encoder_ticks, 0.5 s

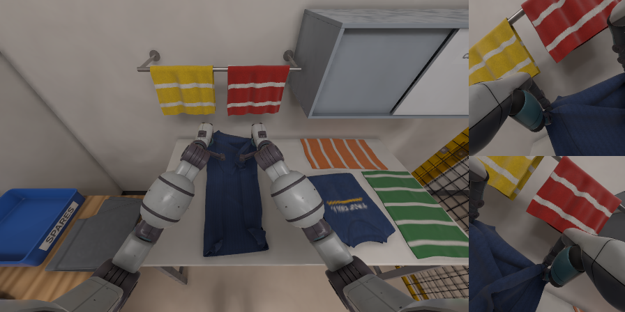R joints 26 18 -27 108 -17 -50 40, 767 -105 219, 62 1 -78, 78 0 62, 0, tips 21 43 153, 29 63 155, 3 60 154. L joints 26 18 -25 108 -16 -50 39, 766 122 221, 62 0 -78, -78 -1 -62, 0, tips 21 -44 153, 29 -65 155, 4 -59 154. Torso joints 562. Base. Head 0 46. Camera 117 0 764, 69 0 -72, 0 -100 0
2347,2251,1746,3272,1856,1477,2505,0,21,43,153,29,63,155,3,60,154,2341,2257,1762,3279,1863,1475,2495,0,21,-44,153,29,-65,155,4,-59,154,562,0,0,2048,2047,2572

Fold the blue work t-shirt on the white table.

2331,2255,1749,3307,1848,1467,2503,0,25,78,139,28,42,144,6,50,149,2324,2261,1765,3312,1849,1469,2494,0,25,-76,140,29,-40,144,7,-49,148,562,0,0,2048,2047,2572
